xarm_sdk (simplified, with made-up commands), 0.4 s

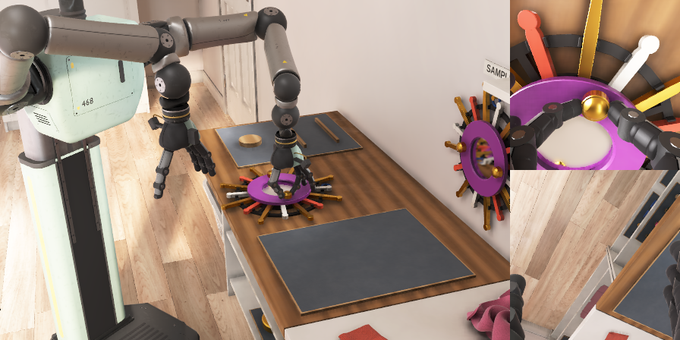R 480 -74 269, 0 0 -100, 0 100 0, 126, tips 0 -75 145, 23 74 147, 0 74 147, -23 74 147. L 457 342 50, 0 -1 -100, -30 -95 1, 20, tips 0 20 144, 23 -77 145, 0 -18 146, -23 -78 145. Base. Camera 1490 -1001 939, -59 68 -43, 77 63 -4
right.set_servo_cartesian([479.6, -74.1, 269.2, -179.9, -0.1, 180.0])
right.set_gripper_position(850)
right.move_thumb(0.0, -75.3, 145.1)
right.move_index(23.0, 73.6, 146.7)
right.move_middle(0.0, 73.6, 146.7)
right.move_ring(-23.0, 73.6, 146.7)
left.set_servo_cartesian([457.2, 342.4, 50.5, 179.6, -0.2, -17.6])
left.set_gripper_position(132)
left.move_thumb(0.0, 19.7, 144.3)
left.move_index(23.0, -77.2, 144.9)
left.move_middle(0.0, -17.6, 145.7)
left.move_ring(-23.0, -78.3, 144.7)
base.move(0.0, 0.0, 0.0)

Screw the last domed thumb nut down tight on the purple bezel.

right.set_servo_cartesian([479.4, -74.0, 268.7, -179.9, -0.1, 180.0])
left.set_servo_cartesian([457.5, 342.2, 50.3, 179.5, -0.4, -34.3])
left.set_gripper_position(33)
left.move_thumb(0.0, -7.0, 131.8)
left.move_index(23.0, -77.2, 144.8)
left.move_middle(0.0, 22.8, 120.8)
left.move_ring(-23.0, -78.4, 144.7)
